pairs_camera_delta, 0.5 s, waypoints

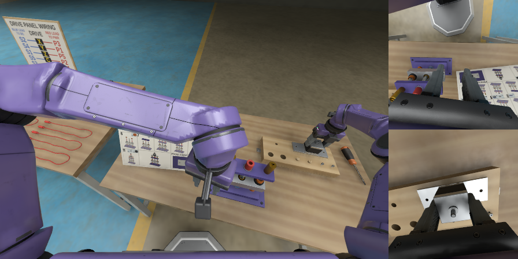R 598 75 735, 0 64 77, 96 20 -17, 56. L 33 140 381, 0 64 76, -92 -31 26, 38. Base. Head 0 50. Camera 702, 0 -64 -77

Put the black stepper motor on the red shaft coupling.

R: position x=+1 y=-24 z=-28 rotation rx=+0.0 ry=-0.1 rz=+0.0 grip=-11 | L: position x=+0 y=+0 z=+0 rotation rx=-0.1 ry=+0.0 rz=+0.0 | base forward=+0 left=+0 turn_left=+0.0
